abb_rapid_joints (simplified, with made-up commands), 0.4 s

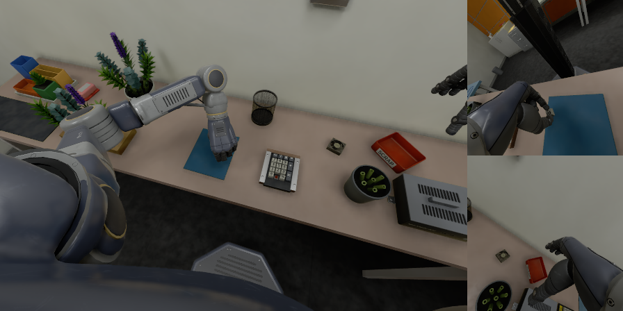R joints 59 81 -52 98 65 -96 25, 516 -312 1165, 0 0 -100, 100 0 0, 96, tips 15 -12 123, 21 106 124, 4 106 125, -13 107 122, -28 104 102. L joints 41 65 -84 80 97 -103 -107, 402 166 917, 3 2 -100, 86 52 4, 4, tips 15 -32 124, 16 -58 126, 6 -44 70, -10 -41 62, -22 -39 56. Torso joints 623. Base. Head 17 59. Camera 98 21 1469, 49 15 -86, 30 -95 0
T_ROB_R: MoveAbsJ [59.4,80.7,-51.6,97.6,64.9,-96.3,25.2], v10, fine, tool0;
T_ROB_R: g_MoveTo 96.0;
T_ROB_R: Set_thumb [14.9,-12.0,123.1];
T_ROB_R: Set_index [21.1,105.6,124.2];
T_ROB_R: Set_middle [3.9,106.3,125.3];
T_ROB_R: Set_ring [-12.6,106.7,121.6];
T_ROB_R: Set_little [-28.2,104.4,102.2];
T_ROB_L: MoveAbsJ [41.4,65.0,-84.3,80.3,97.4,-102.8,-107.3], v10, fine, tool0;
T_ROB_L: g_MoveTo 3.9;
T_ROB_L: Set_thumb [15.0,-32.0,124.3];
T_ROB_L: Set_index [15.7,-58.2,125.7];
T_ROB_L: Set_middle [6.5,-43.6,69.9];
T_ROB_L: Set_ring [-10.0,-40.9,62.3];
T_ROB_L: Set_little [-21.7,-39.2,56.3];
Set_torso [623.0];
Set_base [0.0,0.0,0.0];
Set_head [17.3,58.8];

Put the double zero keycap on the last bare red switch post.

T_ROB_R: MoveAbsJ [59.4,80.7,-51.5,97.7,65.0,-96.3,25.2], v10, fine, tool0;
T_ROB_L: MoveAbsJ [17.5,68.7,-83.0,75.6,96.6,-101.1,-107.2], v400, fine, tool0;
T_ROB_L: g_MoveTo 0.0;
T_ROB_L: Set_thumb [15.2,-34.6,124.1];
T_ROB_L: Set_index [16.0,-55.1,124.9];
T_ROB_L: Set_middle [6.4,-43.4,70.2];
T_ROB_L: Set_ring [-10.1,-41.2,62.2];
T_ROB_L: Set_little [-21.4,-39.2,56.7];
Set_base [0.0,-0.1,0.0];
Set_head [17.3,58.7];
